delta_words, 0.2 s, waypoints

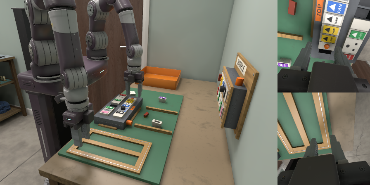R -184 398 501, 0 100 1, -33 1 -95, 33. L -15 384 868, 0 100 0, -94 0 33, 55. Base. Camera 481, 1 40 92, 100 -3 0

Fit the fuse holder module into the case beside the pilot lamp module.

R right 0 L right 21 up 3 near 31 cw 2 B500500500
